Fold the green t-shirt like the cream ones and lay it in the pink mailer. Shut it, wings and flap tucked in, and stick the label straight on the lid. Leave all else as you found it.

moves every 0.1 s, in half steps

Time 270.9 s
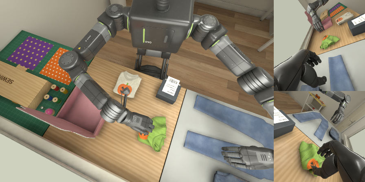C569 R506663266510599497595489470043t515518624i521576625m504576625r487577621l472579609e426624329 L602654233486599501599514497047t515484625i521423626m504422625r487422622l473420610e626622303

Ri500501500
hold
R501498504 L493498504498500500500
R516506507500496502500 L465508501496504499500
R533514512501494504500t500501500r500499500 L434520499494508499500e494518499
R544518514501494504500i500499500m500499500 L412528498492510500500e487522495
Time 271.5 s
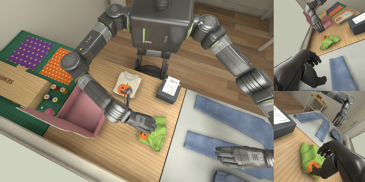C569 R510665267508600497596491473044t515518624i521576625m504576625r487577621l472579609e427624328 L594656233486599498599514494047t515484625i521423626m504422625r487422622l473420610e626624303

R546518515501494504500 L410528498492510502500m500501500
R546516515500494502500 L410528498490512502500
R546520515501494504500l500499500 L410528498490512502500
R544518514501494504500 L412528498492512502500
R544518516501494504500e533498481 L410528498492510502500
